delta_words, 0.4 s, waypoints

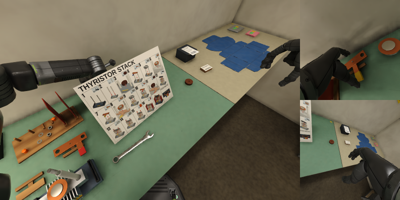R 402 247 303, 0 100 0, 0 0 100, 70, tips 15 4 124, 24 89 125, 7 89 125, -10 40 66, -22 39 59. L -327 503 482, -11 99 -9, 80 3 -60, 96, tips 15 12 123, 24 -106 124, 7 -106 125, -10 -40 66, -21 -39 59. Base. Head 0 48. Camera 561, 0 79 62, 100 0 0

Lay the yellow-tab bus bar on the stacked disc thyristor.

R right 0 tipaway 0 close 1t500500500i500500500m500500500r500500500l500500500 L left 3 down 37 tipaway 0t501500500i500500500m500500500r500500499l500500500 B500500500 E501500
